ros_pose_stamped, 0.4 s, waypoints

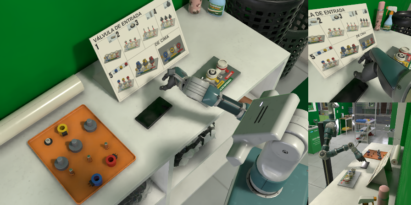R 472 -443 1018, 63 10 -77, 19 -98 3, 18, tips 15 24 124, 15 70 126, 6 44 74, -10 40 66, -21 39 60. Base. Camera 147 392 2127, 23 -54 -81, -91 -41 1
pose: {position: {x: 0.4716, y: -0.4435, z: 1.0181}, orientation: {x: -0.936, y: -0.096, z: -0.338, w: 0.018}}
gripper: {position: 0.0181}
thumb: {thumb_x: 0.0154, thumb_y: 0.0239, thumb_z: 0.1241}
index: {index_x: 0.0154, index_y: 0.0702, index_z: 0.1258}
middle: {middle_x: 0.0058, middle_y: 0.0437, middle_z: 0.0741}
ring: {ring_x: -0.0097, ring_y: 0.0405, ring_z: 0.0658}
little: {little_x: -0.0213, little_y: 0.0390, little_z: 0.0595}
base: {forward: 0.0000, left: 0.0000, turn_left: 0.000}

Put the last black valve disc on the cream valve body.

pose: {position: {x: 0.5730, y: -0.3302, z: 1.0029}, orientation: {x: -0.932, y: -0.225, z: -0.277, w: 0.058}}
gripper: {position: 0.0179}
thumb: {thumb_x: 0.0155, thumb_y: 0.0245, thumb_z: 0.1241}
index: {index_x: 0.0152, index_y: 0.0700, index_z: 0.1257}
middle: {middle_x: 0.0057, middle_y: 0.0439, middle_z: 0.0742}
ring: {ring_x: -0.0098, ring_y: 0.0406, ring_z: 0.0650}
little: {little_x: -0.0215, little_y: 0.0393, little_z: 0.0591}
base: {forward: 0.0000, left: 0.0001, turn_left: 0.000}
